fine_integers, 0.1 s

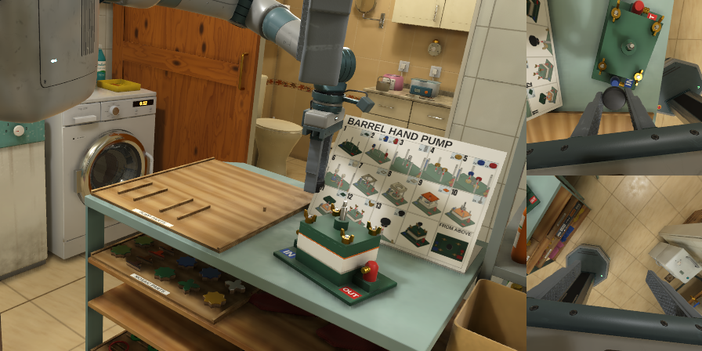R 436 -289 496, 0 0 -100, 0 -100 0, 128. L 515 360 170, 0 0 -100, -39 -92 0, 42. Camera 411 -687 530, -1 95 -32, 99 5 11
43563,-28917,49628,31415,-3,-30,12800,51469,35976,16978,-30778,6206,86,4244

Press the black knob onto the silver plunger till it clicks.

43546,-28926,49626,31437,-17,-28,12800,55724,31182,19934,-30776,6270,57,4057
